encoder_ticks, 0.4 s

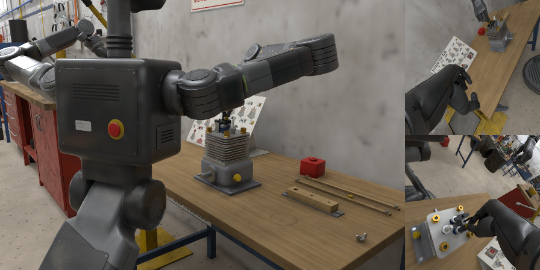R joints 117 47 -107 99 -43 65 120, 427 -127 1012, 0 0 -100, -21 98 0, 0, tips 15 41 125, 17 52 126, 6 44 71, -10 40 63, -21 39 57. L joints 138 76 -109 96 125 -83 -37, 411 363 1114, 0 0 -100, -50 87 0, 12, tips 17 -28 106, 17 -67 108, 6 -43 74, -10 -40 66, -21 -39 59. Torso joints 253. Base. Camera -688 -572 1233, 87 42 -24, 43 -90 -1
3378,2577,826,3178,1554,2793,3414,0,15,41,125,17,52,126,6,44,71,-10,40,63,-21,39,57,3616,2918,807,3140,3473,1104,1632,12,17,-28,106,17,-67,108,6,-43,74,-10,-40,66,-21,-39,59,253,0,0,2048

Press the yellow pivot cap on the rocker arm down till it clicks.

3364,2580,819,3184,1545,2781,3408,0,16,51,121,19,41,121,6,44,66,-10,41,59,-21,40,53,3616,2916,808,3139,3473,1104,1632,12,17,-28,106,17,-66,108,6,-43,73,-10,-41,65,-21,-40,59,253,0,0,2048
